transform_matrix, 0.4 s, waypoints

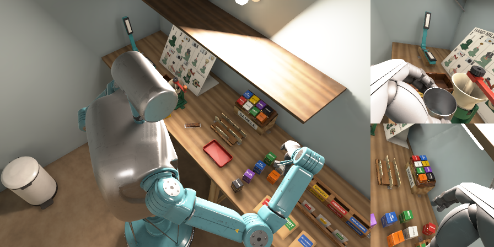R 539 -200 1135, 1 0 -100, 51 86 1, 96, tips 15 -11 123, 24 104 125, 6 105 126. L 233 440 952, 78 28 -56, 34 -94 -1, 48, tips 15 -14 124, 23 -77 125, 6 -77 125. Base. Camera 6 -540 2069, 20 56 -81, 94 -34 -1
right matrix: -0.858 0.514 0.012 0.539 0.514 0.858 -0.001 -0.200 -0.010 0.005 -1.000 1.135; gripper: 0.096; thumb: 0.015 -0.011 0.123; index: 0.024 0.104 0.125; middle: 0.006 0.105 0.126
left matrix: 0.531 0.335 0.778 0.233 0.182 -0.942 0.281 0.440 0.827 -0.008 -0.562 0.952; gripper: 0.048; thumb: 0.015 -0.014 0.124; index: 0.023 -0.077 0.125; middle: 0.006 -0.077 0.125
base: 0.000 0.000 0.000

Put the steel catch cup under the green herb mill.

right matrix: -0.858 0.514 0.012 0.539 0.514 0.858 -0.001 -0.200 -0.011 0.005 -1.000 1.135; thumb: 0.016 -0.011 0.124; index: 0.024 0.105 0.125
left matrix: 0.452 0.604 0.657 0.199 0.334 -0.797 0.503 0.513 0.827 -0.007 -0.562 0.935; gripper: 0.033; thumb: 0.016 -0.027 0.123; index: 0.023 -0.069 0.124; middle: 0.006 -0.070 0.123
